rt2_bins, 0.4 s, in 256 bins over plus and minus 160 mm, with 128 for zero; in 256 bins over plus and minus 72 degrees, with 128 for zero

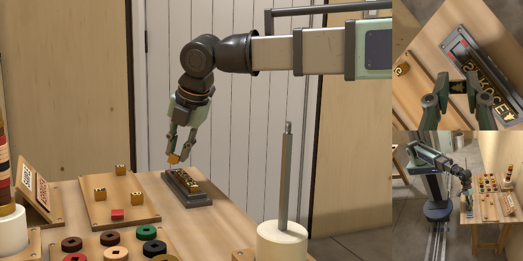R 526 450 863, 36 11 -93, -60 -73 -32, 21. Base. Camera -353 719 1140, 91 -32 -24, -33 -94 0

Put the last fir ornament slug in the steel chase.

0 147 124 119 97 125 177 254 128 128 128
